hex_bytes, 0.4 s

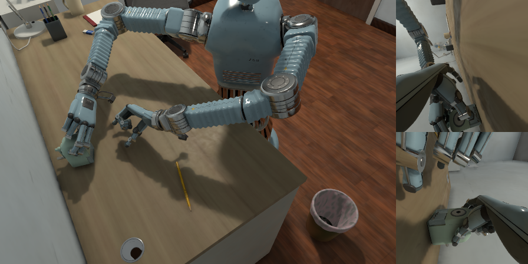R -431 659 519, -62 65 -44, 38 -24 -89, 63, tips 16 45 129, 26 124 128, 7 125 127, -9 62 63, -21 61 55. L -303 694 594, -73 50 -47, 54 -2 -84, 61, tips 16 -31 127, 16 -147 127, 7 -69 81, -9 -63 72, -20 -60 63. Camera 1487, -5 77 64, 100 6 0

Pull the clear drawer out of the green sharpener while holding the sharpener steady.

8918116FE69287D6BB8DF8008008008008008008008008008088067DD7EE8037D77DF7FF8B4800800800700800800800800800800800800800800800800800800800
